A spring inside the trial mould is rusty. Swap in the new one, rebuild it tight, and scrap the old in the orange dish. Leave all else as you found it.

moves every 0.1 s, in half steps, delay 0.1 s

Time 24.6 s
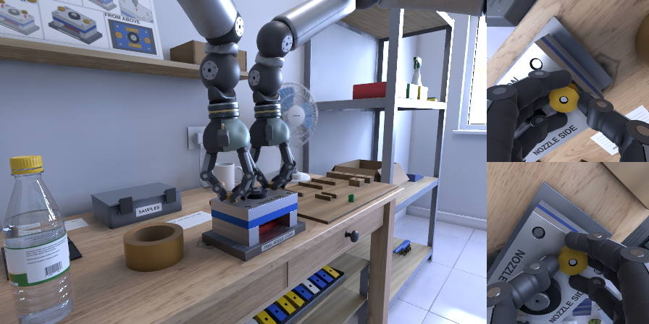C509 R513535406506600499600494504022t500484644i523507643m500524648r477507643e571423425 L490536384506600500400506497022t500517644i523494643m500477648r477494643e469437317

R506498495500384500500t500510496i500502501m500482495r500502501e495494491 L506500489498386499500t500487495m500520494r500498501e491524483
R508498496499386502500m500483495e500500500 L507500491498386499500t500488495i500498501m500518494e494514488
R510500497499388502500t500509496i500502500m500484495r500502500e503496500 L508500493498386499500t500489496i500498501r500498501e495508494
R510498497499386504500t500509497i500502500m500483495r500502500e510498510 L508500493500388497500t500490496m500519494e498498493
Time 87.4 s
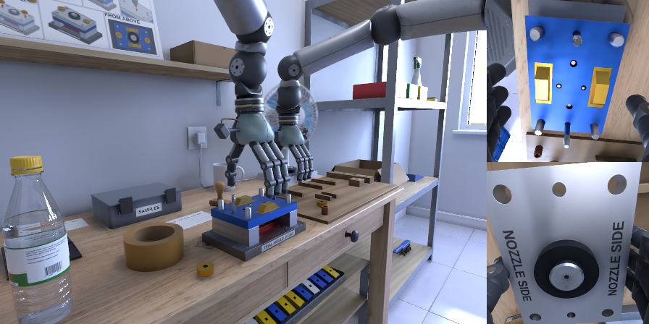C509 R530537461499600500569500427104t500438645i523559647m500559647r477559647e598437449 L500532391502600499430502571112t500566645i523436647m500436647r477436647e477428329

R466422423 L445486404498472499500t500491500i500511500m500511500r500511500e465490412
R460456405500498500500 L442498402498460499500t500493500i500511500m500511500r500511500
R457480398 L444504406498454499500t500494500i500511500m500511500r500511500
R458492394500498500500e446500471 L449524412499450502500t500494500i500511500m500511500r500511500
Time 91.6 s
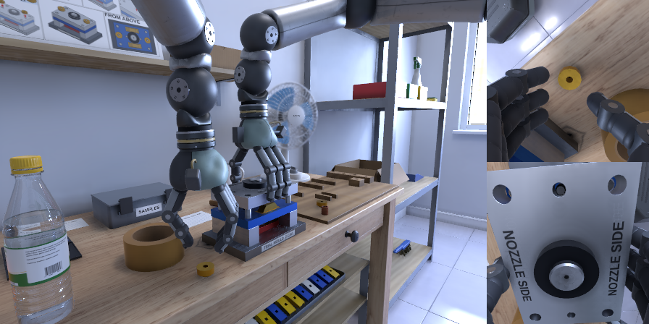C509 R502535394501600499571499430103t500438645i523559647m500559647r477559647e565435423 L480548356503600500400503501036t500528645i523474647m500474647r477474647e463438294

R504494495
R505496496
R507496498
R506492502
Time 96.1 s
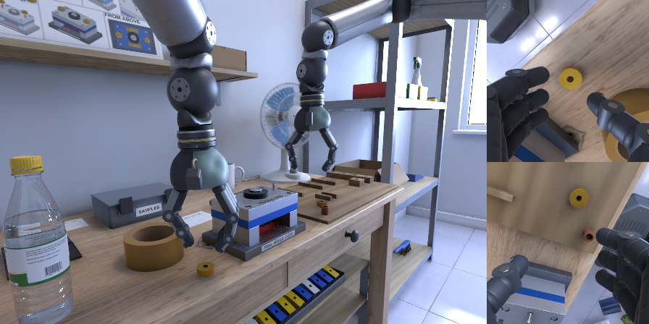C509 R543529430502600499594498467064t500454645i523533647m500535647r477533647e606424449 L480547357503600500400503501036t500528645i523474647m500474647r477474647e463438294

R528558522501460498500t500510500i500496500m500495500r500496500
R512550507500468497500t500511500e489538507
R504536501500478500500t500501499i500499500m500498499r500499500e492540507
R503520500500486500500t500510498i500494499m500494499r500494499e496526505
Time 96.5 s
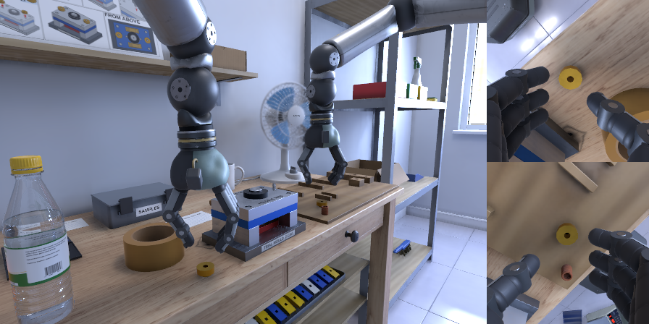C509 R550541436503600499600497495045t500465646i523527647m500527647r477527647e609430451 L480547357503600500400503501036t500528645i523474647m500474647r477474647e463438294

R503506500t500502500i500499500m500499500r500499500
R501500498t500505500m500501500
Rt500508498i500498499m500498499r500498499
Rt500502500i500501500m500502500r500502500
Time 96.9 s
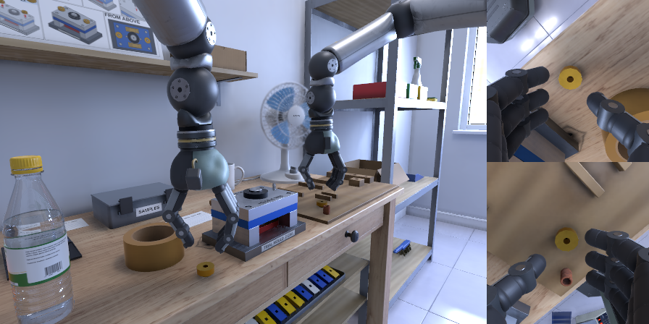C509 R550544436503600499600497501038t500470645i523525646m500525647r477525646e609433452 L480547357503600500400503501036t500528645i523474647m500474647r477474647e463438294

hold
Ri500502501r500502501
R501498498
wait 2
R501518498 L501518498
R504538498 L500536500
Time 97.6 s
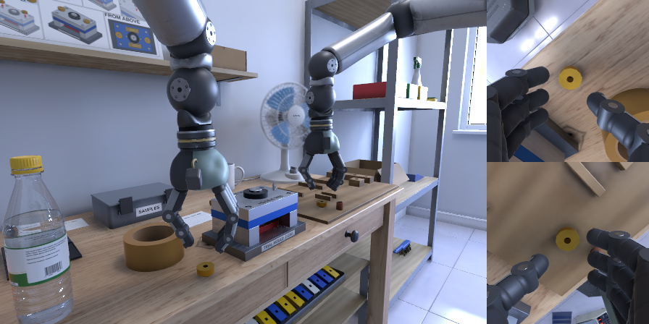C509 R550544436503600499600497501037t500472645i523526647m500527646r477526647e609433452 L480547357503600500400503501036t500528645i523474647m500474647r477474647e463438294

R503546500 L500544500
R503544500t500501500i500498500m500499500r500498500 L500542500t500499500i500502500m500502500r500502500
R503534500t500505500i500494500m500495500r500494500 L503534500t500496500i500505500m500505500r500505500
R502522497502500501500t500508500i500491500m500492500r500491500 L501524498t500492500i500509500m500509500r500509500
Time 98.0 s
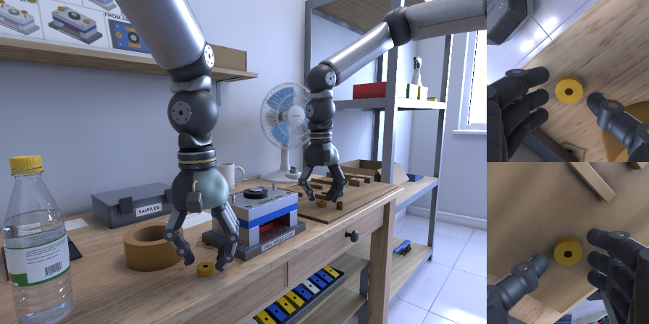C509 R550553436503600499600497501037t500472645i523526647m500527646r477526647e607439452 L480557357504600500400504501036t500528645i523474647m500474647r477474647e463444296

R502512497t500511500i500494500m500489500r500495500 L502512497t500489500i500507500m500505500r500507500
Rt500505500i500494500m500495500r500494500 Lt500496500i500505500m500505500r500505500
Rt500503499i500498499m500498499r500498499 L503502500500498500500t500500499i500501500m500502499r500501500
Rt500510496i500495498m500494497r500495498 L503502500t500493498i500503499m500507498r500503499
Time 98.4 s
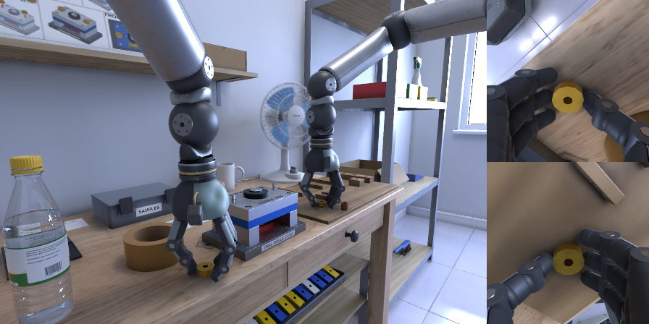C509 R549556436502600500600498501026t500478645i523518647m500521647r477519647e606441452 L480559357503600500400503501026t500522645i523482647m500478647r477482647e463446297

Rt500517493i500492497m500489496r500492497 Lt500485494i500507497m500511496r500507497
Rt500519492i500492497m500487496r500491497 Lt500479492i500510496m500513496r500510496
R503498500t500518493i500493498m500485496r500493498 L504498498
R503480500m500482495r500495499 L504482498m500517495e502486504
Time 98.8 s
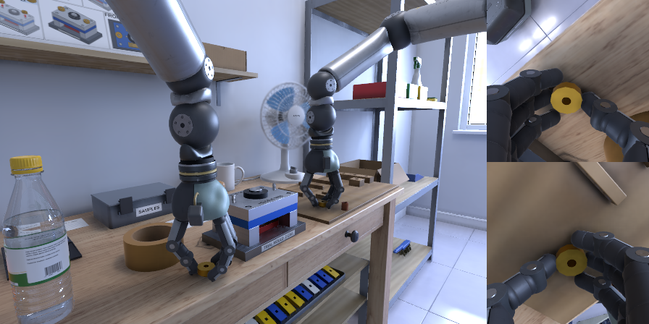C509 R549556436502600500600498501024t500482643i523511644m500523647r477511644e606441452 L479560357503600500400503500023t500519643i523488644m500478647r477488644e463446297

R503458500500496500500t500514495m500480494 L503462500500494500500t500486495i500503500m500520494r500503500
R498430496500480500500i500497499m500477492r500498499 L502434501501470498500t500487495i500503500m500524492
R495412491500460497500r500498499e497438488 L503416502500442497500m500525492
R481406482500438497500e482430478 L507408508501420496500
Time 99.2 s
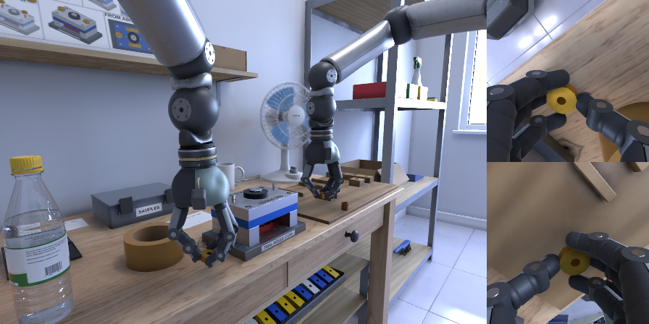C509 R550548436503600500600497508023t500485643i523507643m500525648r477506643e608435452 L480552357503600500401503490023t500516643i523492643m500475648r477493643e463441295

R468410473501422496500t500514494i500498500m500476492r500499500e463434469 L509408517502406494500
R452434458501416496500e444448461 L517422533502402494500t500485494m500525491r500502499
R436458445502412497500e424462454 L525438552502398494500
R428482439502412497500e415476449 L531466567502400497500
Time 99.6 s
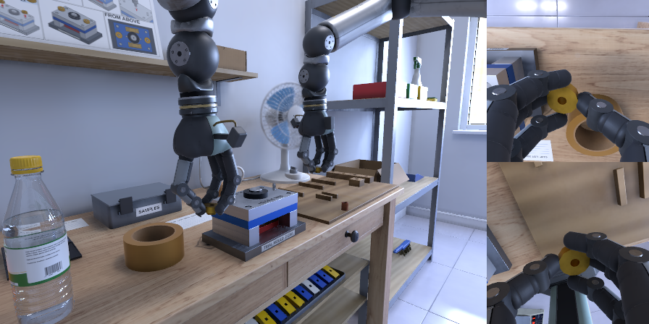C509 R543530429505600503580494559023t500485643i523505643m500525648r477505643e601421446 L482533362505600505429507430022t500516643i523494643m500476648r477494643e463435291

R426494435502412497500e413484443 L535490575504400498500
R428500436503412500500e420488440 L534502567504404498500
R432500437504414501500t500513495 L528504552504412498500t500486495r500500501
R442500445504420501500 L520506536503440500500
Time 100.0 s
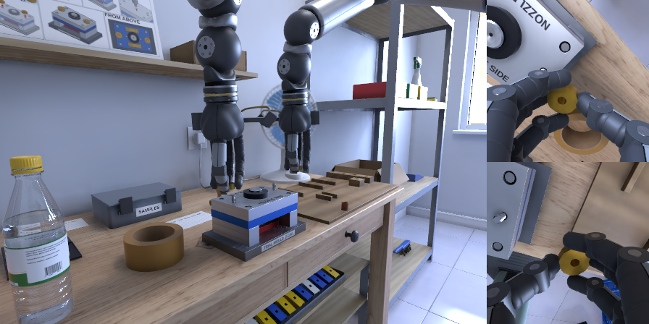C509 R527528416503600509526491596023t500485643i523505643m500525648r477505643e583416434 L488529377501600510495510401022t500516643i523494643m500476648r477495642e465435304

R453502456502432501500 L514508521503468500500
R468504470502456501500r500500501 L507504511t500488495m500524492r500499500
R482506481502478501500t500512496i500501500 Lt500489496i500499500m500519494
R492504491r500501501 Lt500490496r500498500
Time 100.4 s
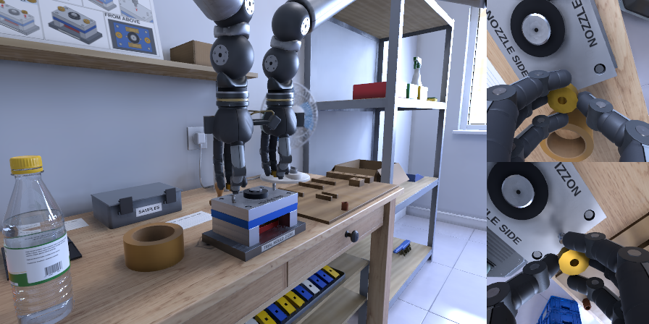C509 R516529406499599511477489597023t500484644i523505643m500525648r477505643e573415424 L491531382498599511525512404023t500516644i523494643m500476648r477495643e466438310

R500500497499498502500t500511496m500478492 Lt500491497i500498501m500521493r500498501
Rt500510496i500501501m500481494r500501500 Li500499501m500523492
R504498501t500509497i500502501m500482495 Lt500490496
Rm500481494r500502500
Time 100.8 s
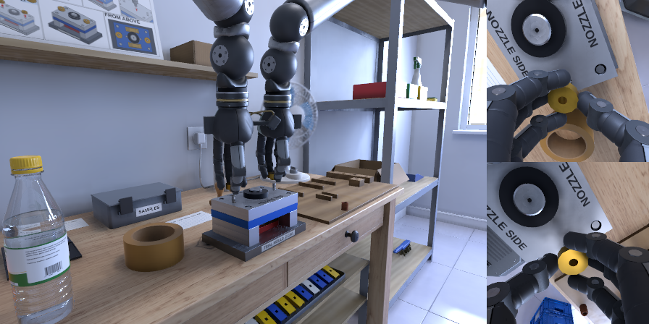C509 R514529405498599511473489596023t500483644i523506643m500524648r477506644e573415423 L491531383498599512525512404023t500517644i523493644m500476648r477493644e466438310

Lt500490496m500519494
R501500498t500508497r500502501 Lt500491497
R502502497500500497500 L503502500497500500500m500520494
R502506497 L501506498r500499500
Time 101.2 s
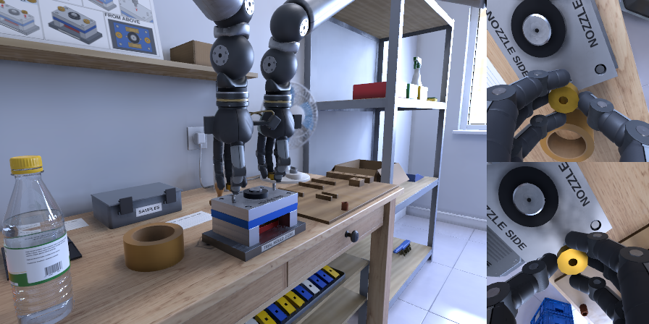C509 R514530405498599511473489596024t500483645i523507644m500524648r477508644e573415423 L491531383498599512525512404023t500517644i523493644m500476648r477493644e466438310

R504508498 L502508497t500491497
R503508500 L503506500t500491497i500499500m500517494
R503508500 L503506500t500492497
R503508500 L503508500e500500503
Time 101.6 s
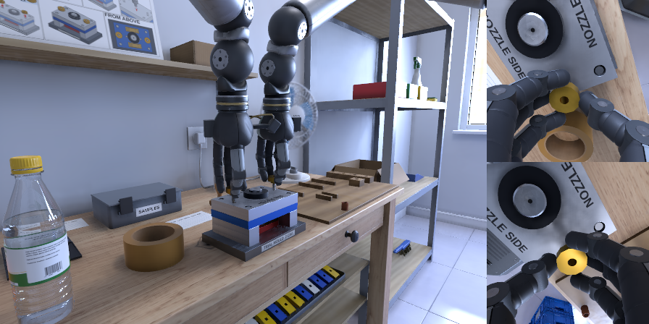C509 R514531404499599511473489596024t500482645i523507644m500523648r477508645e571417423 L491533382498599510525511404023t500518645i523493644m500477648r477492644e466439311

R503508500 L503508500m500518494
R503508500 L504508498m500519494
R503508500 L502508497
R503506500 L502508497t500490496
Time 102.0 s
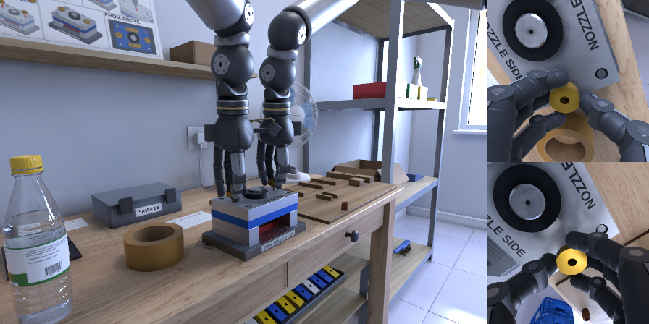C509 R515534405499599511473489596024t500482645i523507644m500523648r477508645e571418423 L491535383498599511525511404023t500518645i523492644m500477648r477492644e466439311

Rt500510497r500499500
Li500501500m500521493
Lt500490497i500502500r500501500
hold
R502500497501516498500 L502498497499514502500
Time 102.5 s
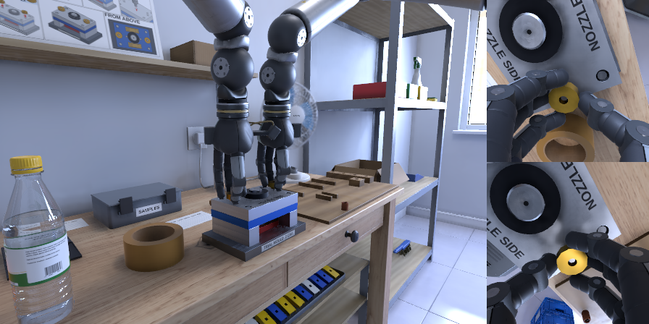C509 R515535405499599511473489596024t500482645i523507644m500523648r477508644e571419423 L491536383497599511525511404023t500517644i523492644m500477648r477492644e466440311

R500500497503542500500t500508498m500484495r500501500 L501500498498542503500t500491497m500518494
R500500497503570502500i500501501 L501500498496572505500t500492497i500500499m500517494r500499500
R500500497506594502500t500507498m500485495 L501500498492596507500t500493498i500499500m500517495e510480520
R498500499505606504500t500506498i500501501 L500500500491606508500t500494499m500516495r500498501
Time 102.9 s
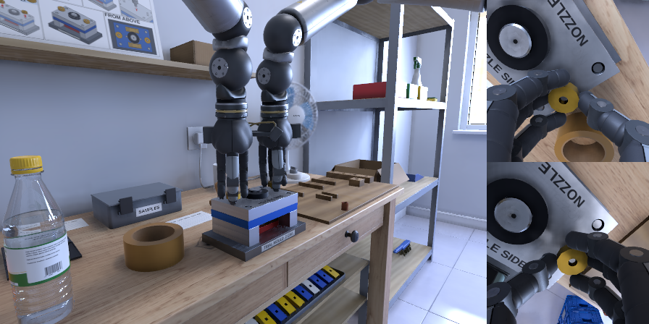C509 R514535404502599512503488599024t500482645i523507644m500524648r477508644e569422423 L491536383499600510495510401023t500517645i523493644m500477648r477493644e467439312

R498500499505612506500i500501500r500501500 L500500500494612505500t500495499i500498501m500518495
R500500500504612508500t500505498i500501500m500486495 L502500501496614502500t500494498m500519494e511480519
R500500503504612508500m500485495 L501500498496614502500t500494498m500516495
R502500504501612508500m500483495e503516510 L503500500496612502500t500495498m500514496r500499500
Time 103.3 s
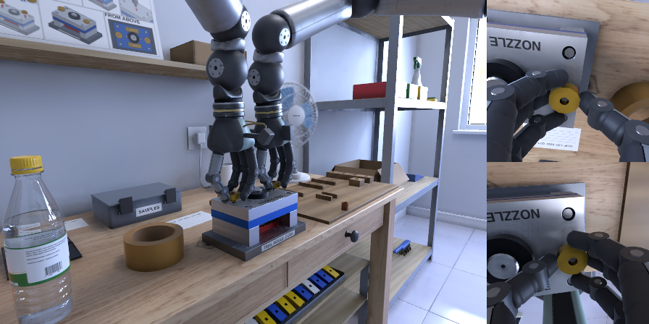C509 R513534405508599510576488564024t500482645i523509645m500524648r477509645e568429425 L490536383501600505423504436023t500518645i523491645m500478648r477491645e469433315

R502500504501612508500t500508498i500499500m500483495r500499500 L503500500494612501500i500499500
R502500504502612507500t500511496i500498499m500482494r500498499e509512512 L502500501497614500500e520476530
R502500504502610507500t500513495e509510512 L503500502497612500500t500493497m500515495
R504500505502612507500 L504498501497612500500t500491497i500501500m500516495r500501500
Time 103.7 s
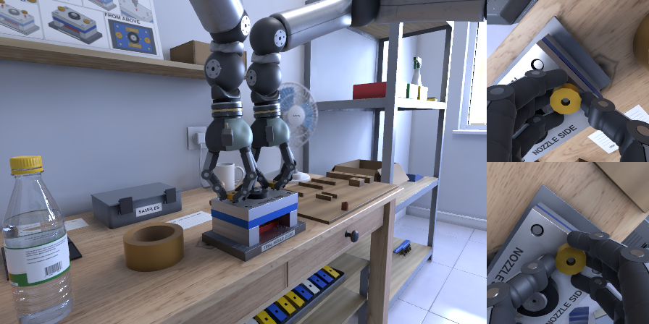C509 R513534405508600504599493485023t500481645i523508645m500522647r477508644e570432428 L490536384503600500401503516023t500519645i523490645m500478648r477490645e472428320

R506500505501612506500t500512496r500499500e517512521 L504500501497612500500t500489497
R506500505501612506500e517506518 L504500501499612502500t500487495i500502499m500516494r500502499e518492526
R508500503501612506500e518514519 L506498499499614502500m500517494
R508500503501612506500e520510520 L507498498499612502500t500489496i500501500m500516495e507502513
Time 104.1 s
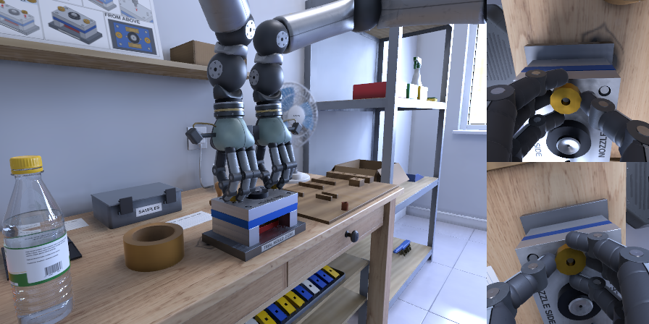C509 R513534406504600499554497416023t500481645i523507644m500522647r477507644e573434432 L491536384501600495447504585022t500519645i523491645m500479648r477491645e476423325

R510500503501612506500e520514520 L507500498497610500500
R510500500500610503500t500511496m500484495e517522518 L507500498498610499500e502502507
R510500500500612503500e511508511 L508498496500612500500e500504503
R510500500500612503500e511506509 L508498496500614500500e500502500
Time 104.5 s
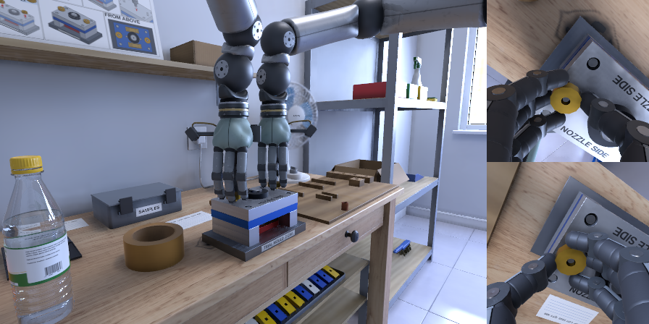C509 R513534407499600497472497404023t500482645i523507644m500522647r477507644e578438437 L491536384497600495529506596022t500519645i523492645m500479648r477492644e478422328

R511500499500612503500t500510496i500501500m500485495r500501500e509508507 L506498495500614500500e500500500
R510500497498612503500t500509497e506502505 L506498495501612498500
R510500497495612504500m500483495e511514511 L505498494504612498500t500490497r500500501
R508498496494600505500t500504499m500491498e511508509 L505498494507600498500t500496498m500509497
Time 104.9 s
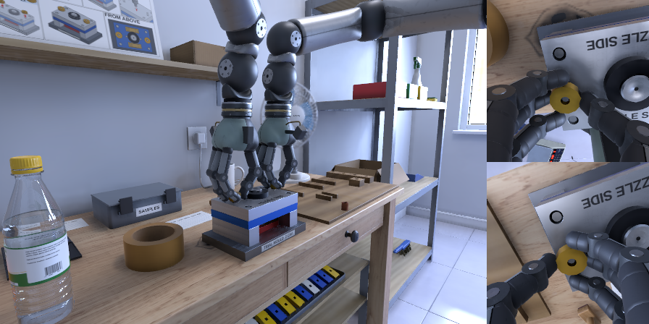C509 R514534407495600498409494458023t500482645i523508644m500523647r477507644e580438439 L491536384495600498591506540022t500519645i523492645m500478648r477492644e477421326

R508500496495584504500t500499500i500499500m500499500r500499500e509500507 L505498494507584498500t500501500m500501500r500500499
R505498496496556502500i500499500m500500499r500500501e505502504 L504496495505556496500i500499500m500501500r500500499
R504500498497524500500t500498500i500501500m500500499r500501500 L504496498502524497500t500502500m500501500r500499500
Rt500498500i500502500 Lt500502500i500498500m500501499r500498500
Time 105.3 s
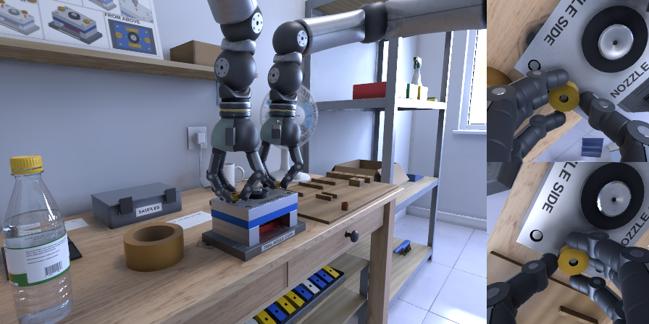C509 R515534406491600498402491519026t500482645i523508644m500525648r477507644e583439441 L492536383498600505598503480025t500519645i523491645m500476648r477492644e477417322

Rt500498500m500499500r500502500 L503498500500500500500t500502500m500500499r500497500
Rt500495500i500506500m500503500r500506500 Lt500505500i500494500m500497499r500494500
Rt500492500i500514502m500507500r500514502 L503498500t500508500i500486501m500495499r500487502
Ri500514502m500507499r500514502 Lt500506500m500496498r500487502
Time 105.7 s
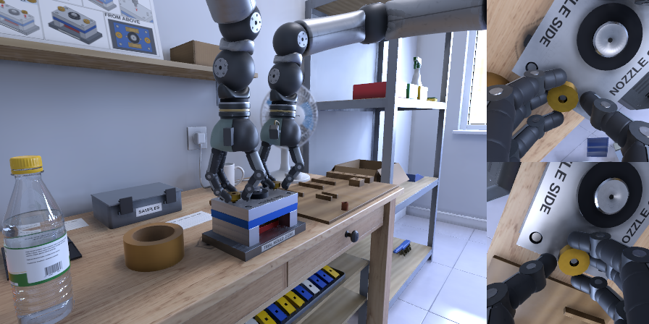C509 R515535406491600498403492522030t500479645i523510644m500527647r477510644e583439441 L492536383498600505597503477030t500521645i523489645m500474648r477489644e477417322

Ri500511502m500503499r500511502 Li500490501m500499499r500489502
R500496500500496500500i500506501m500499500r500506501 L500498500500496500500i500495501m500502499
R497492500503472500500m500497500r500504501 L497494500499472502500m500503500
R494488501506442499500m500496500r500502500 L497490500496442502500e497518508
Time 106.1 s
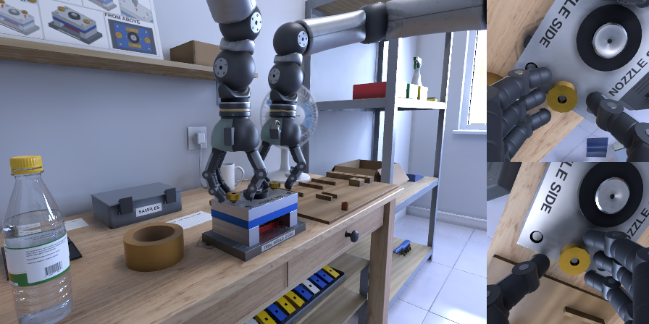C509 R515534406491600498402492521041t500473645i523524646m500532647r477524646e583439441 L492536383498600505598503478038t500527645i523476646m500471646r477476646e477417322

R493488499507416498500i500501500m500496500 L500490500493416502500i500499500e490536510
R496490499505398496500m500496500 L501492498492398504500m500501500
R498494499502390497500e485468481 L500494500494390501500
R500498500500388500500 L502498501497388500500
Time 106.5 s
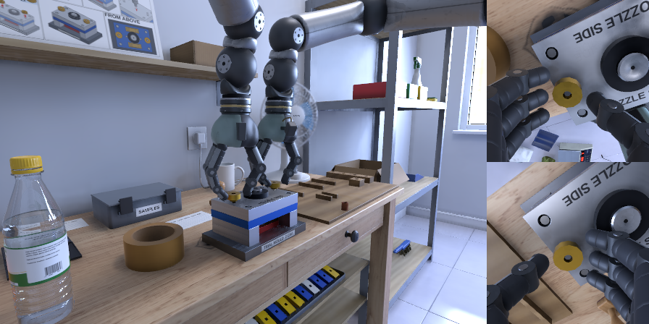C509 R514532406494600498408494462038t500473645i523525646m500528647r477525646e580434438 L491534383495600499593505536036t500527645i523475646m500474646r477475646e476422324

R501498498500388500500 L503500500500388500500
R501498498500388500500e488474480 L503498500500388500500e493522502
R500498497499388502500 L500498500498388499500
R500498497499388502500 L501498498498388499500e492520497
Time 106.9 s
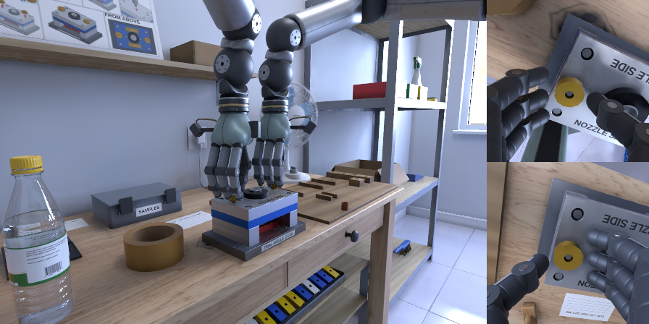C509 R514532406498600495468495405036t500473645i523525646m500526647r477525646e578427434 L491534383498600495533506594036t500527645i523474646m500474646r477475646e474428324

R500498497500388500500 L501500498500388500500
R500496497500388500500e477470464 L500498500500390500500
R502498497500388500500 L501498498498388499500e492522491
R502498497500390500500e484486475 L501498498498388499500
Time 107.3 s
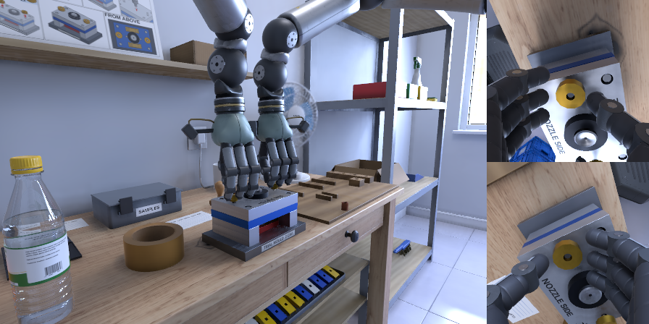C509 R513532406503600495551494414036t500473645i523525646m500526647r477525646e574421428 L491534384503600495451506587036t500527645i523474646m500474646r477475646e471433321

R502498497499388502500e487502487 L501498498500388500500e491514485
R503498500499388502500e490502490 L501498498500390500500e496500489
R503498500500390500500e489502489 L502498501498390499500
R504498498500390500500e490500490 L503498500498390499500
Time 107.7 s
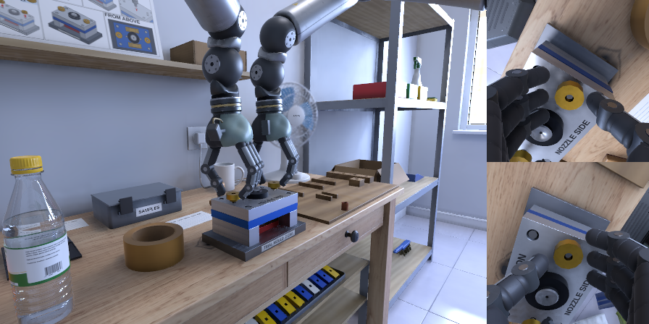C509 R514532406506600498598494481036t500473645i523525646m500526647r477525646e572418424 L491534383506600499402506520036t500527645i523474646m500474646r477475646e469434318

R504498498500388500500e493494489 L502500497500388500500e493518487
R504498498500388500500e496496495 L501498498500388500500e499498489
R504498498499388502500e500498497 L501498498498388499500
R504500501499390502500t500502500i500499500m500498500r500499500e503496500 L503498500500388497500t500498500i500501500m500501500r500501500
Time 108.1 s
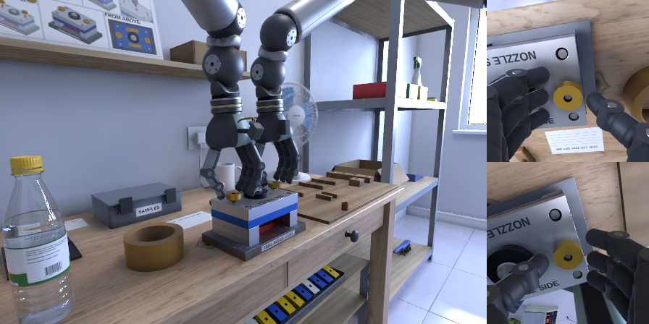C509 R514532405505600503579494562036t500473645i523525646m500526647r477525646e570417422 L491534383505600504420506440036t500527645i523474646m500474646r477475646e468436315

R504504501499390504500t500505500i500495500m500495500r500495500e511506516 L504502498501388496500t500495500i500505500m500505500r500504500
R504506501497392508500t500508500i500492500m500492500r500492500 L502506497502392494500t500491500i500508500m500508500r500508500
R504506501497406508500t500507500m500497500 L501508498503408492500t500495500i500510500m500510500r500509500e496516489
R504506501499434504500t500507498i500497499m500496499r500497499 L501506498502436494500t500495500i500505500m500499500r500504500e501490498
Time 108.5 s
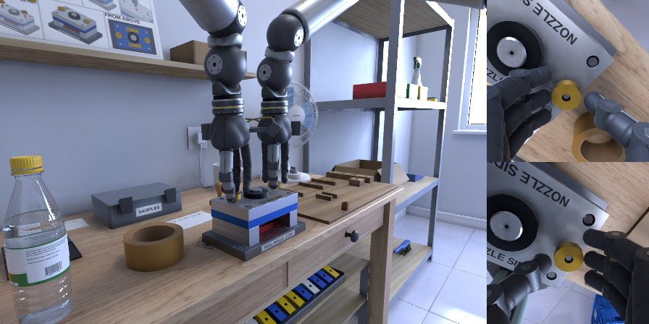C509 R514533406499600504506497600028t500476645i523522646m500522647r477522646e573416424 L491535383503600508492508401028t500523645i523478646m500478647r477478646e466441312

R502504497500488500500t500515494i500495498m500492497r500495498 L502504494500488500500t500499500i500504500m500499500r500504500
R502504494500544497500t500523489i500491496m500486495r500491496 L502502494499544504500t500490497i500503499m500507498r500503499
R499504494502582494500t500522490i500491497m500485495r500491497 L501502496498582506500t500481492i500507497m500514496r500508497
R498502499505604494500t500520491i500492498m500480494r500492498 L500500500497602508500t500475488i500511495m500518494r500511495e510476520
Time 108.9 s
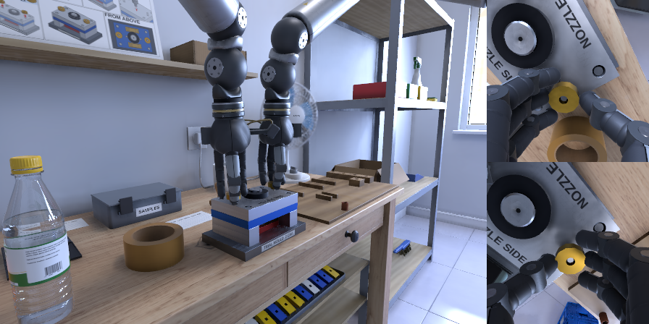C509 R514534405498600503494497600023t500482643i523515644m500523647r477515644e573416424 L491536383503600509504509400026t500519645i523484646m500476647r477484646e466439311

R499500502504612495500m500479493 L502500501498610506500t500479489i500509496m500519494
R500500503501614498500t500518492m500477493r500497499 L502498504500614503500t500480490i500507498m500522493r500506498
R502502504500614500500i500498499m500476492r500498499 L504498505499614502500t500482491i500503500m500524493
R502502504500614500500i500498500 L506498505499614502500
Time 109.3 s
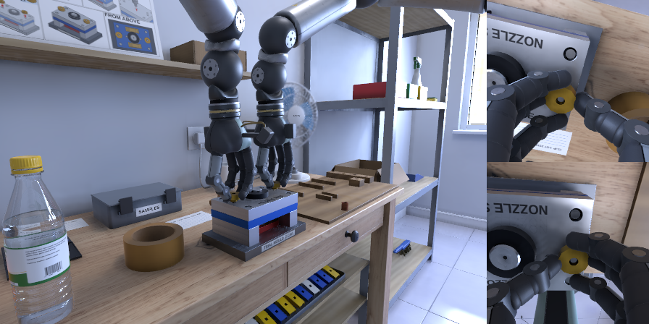C509 R513534405504600504568494573022t500485642i523507642m500525647r477507642e570423425 L490536382504600505431506428021t500514643i523495642m500474647r477495642e468435314

R504502505500614500500m500475492 L508498503502612501500t500483492m500523493
R505502504500612500500e506526515 L509498502502612501500t500484493i500499500m500522494r500499501
R506502502500612500500 L510498500499612502500t500485493i500498500m500520494r500498501
R508502503500612500500 L510498500499612502500t500486494i500497501m500519495e525472537
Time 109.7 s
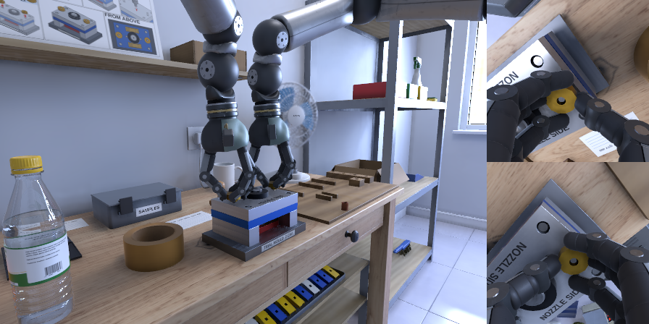C509 R512534406506600499600494496022t500485642i523506642m500524647r477506642e572430429 L489536384506600500400506505021t500514643i523496642m500475647r477496642e470431318

R509502502500612500500 L511500499499614502500t500486494m500518495r500497501e524470534
R509502502502614501500e516528522 L511500499500614503500t500486494i500498501m500517495e525472532
R510502500500614500500e517522518 L510500497502614501500m500516496e519482525
R508502499500612500500e516512515 L509500495500612500500t500486494e508502516
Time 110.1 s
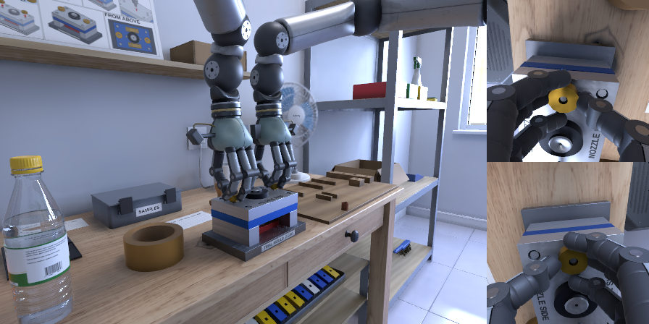C509 R513534407503600495563495422022t500485643i523505642m500524647r477506642e575436434 L490536385503600495438506579022t500516644i523493643m500477647r477493643e475424325

R508504499500614500500e513510513 L509500495499614502500e508502516
R508504496503614500500 L509500495500614500500e507500513
R508502496502612501500e511518511 L508500493500612500500e505498506
R506502495500612500500e509508507 L506502492502612501500e500500500
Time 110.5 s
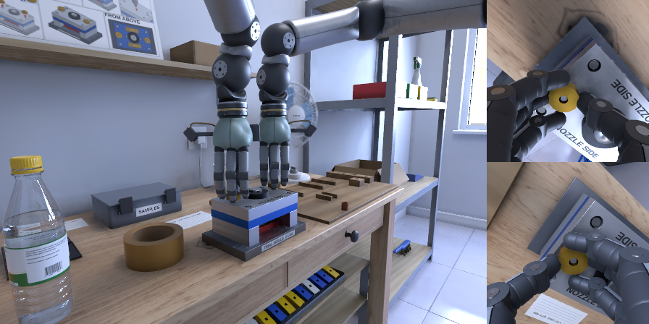C509 R514534407498600495483495402022t500485643i523505642m500524647r477506642e579438438 L491536385499600494519506598022t500517644i523493643m500477647r477492643e477423327

R506502495500612500500e504512505 L506500492502612501500e498500496
R505502494500614500500e502504501 L505500491502614501500e493504492
R505502494497614500500e503504502 L503500492504612498500e488502480
R504500495496610502500t500513495m500480494r500499500e505498504 L502500491505608496500t500489496m500512497e488496476
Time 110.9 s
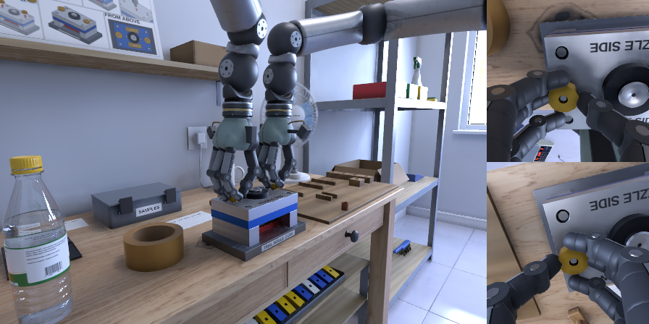C509 R515534407494600497415494448022t500485643i523505642m500524647r477506642e581439440 L492536384494600497586506550022t500516644i523493643m500476648r477492643e477422326

R504500495496594502500t500504499m500493499e505498504 L501498493507594498500t500497499m500504499e493490477
R502500497496572502500t500499500m500499500r500501500 L501498493507572498500t500501500m500501500
R501500498497540500500i500501500m500501500 L501500496504540498500t500501500i500499500m500500499r500499500
Ri500502500r500502500 Lt500501500i500498500m500499500r500498500
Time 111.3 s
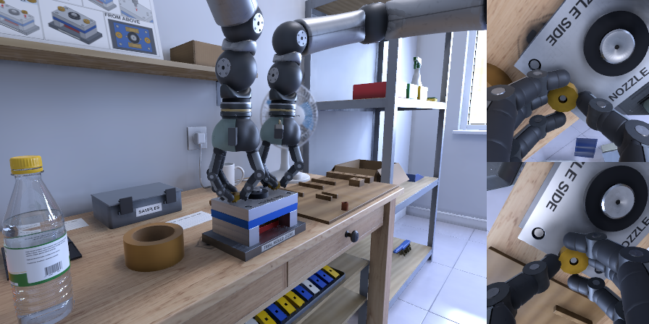C509 R515534406491600498402492516024t500484643i523505642m500526648r477506642e583440441 L492536383497600504598504483024t500517645i523493643m500475648r477492643e475420321

R501498498500502500500t500499499m500500499r500502500 L501498498500502500500t500501500i500498500r500498500
Rt500497500i500504501m500503500r500504501 Lt500503500i500496500m500498500r500496500
Rt500492500i500511502m500506499r500511502 Lt500508500i500488502m500495500r500490502
Rt500490501i500515503m500505499r500514503 Lt500509500i500482502m500495499r500487502
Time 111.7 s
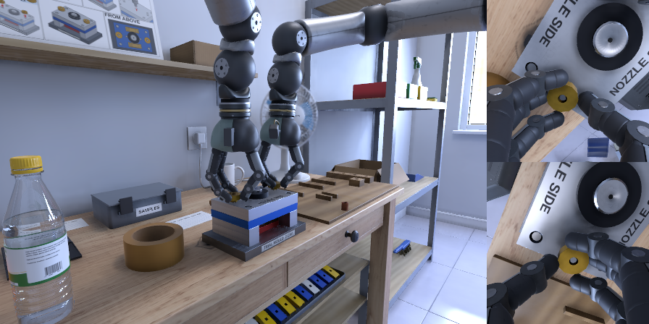C509 R515534406491600498403492522027t500482643i523507642m500527647r477508642e583440441 L492536383498600505597503477027t500519645i523490643m500473648r477490643e475420321

Rt500493502i500514503m500501500r500513504 Lt500507500i500485502m500498499r500488502
Ri500510502m500498500r500509503 Li500492502m500501499r500492502
R500498500500496500500t500498501m500497500 L502498501500496500500i500498501m500502499
R497494500502472501500i500503501m500497500r500503501 L499494502497472500500m500503500r500497501
